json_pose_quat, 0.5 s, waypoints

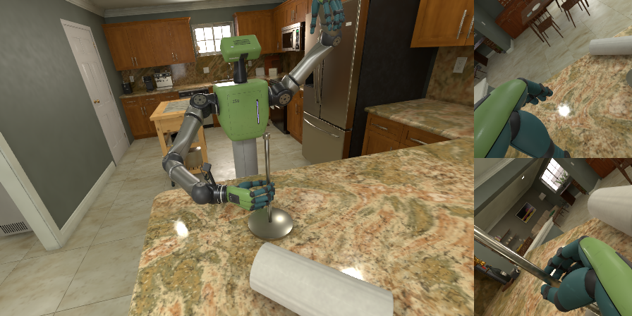R 653 -76 1081, -24 97 0, 97 24 0, 13, tips 16 33 124, 23 61 125, 5 61 125, -12 63 121, -28 59 110. L 395 239 1523, 0 0 -100, -100 -6 0, 96, tips 15 12 123, 21 -106 124, 4 -106 125, -13 -107 122, -28 -104 102. Camera 1229 -269 1483, -89 15 -44, 22 97 -10
{"right": {"position": [0.653, -0.076, 1.081], "rotation": [0.557, -0.434, -0.558, -0.435], "gripper": 0.013, "thumb": [0.016, 0.033, 0.124], "index": [0.023, 0.061, 0.125], "middle": [0.005, 0.061, 0.125], "ring": [-0.012, 0.063, 0.121], "little": [-0.028, 0.059, 0.110]}, "left": {"position": [0.395, 0.239, 1.523], "rotation": [0.000, 0.727, -0.687, 0.000], "gripper": 0.096, "thumb": [0.015, 0.012, 0.123], "index": [0.021, -0.106, 0.124], "middle": [0.004, -0.106, 0.125], "ring": [-0.013, -0.107, 0.122], "little": [-0.028, -0.104, 0.102]}}

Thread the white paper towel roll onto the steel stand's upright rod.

{"right": {"rotation": [0.559, -0.434, -0.558, -0.434], "gripper": 0.031, "thumb": [0.015, 0.024, 0.124], "index": [0.021, 0.069, 0.125], "middle": [0.004, 0.069, 0.125], "ring": [-0.012, 0.070, 0.121], "little": [-0.028, 0.072, 0.109]}}
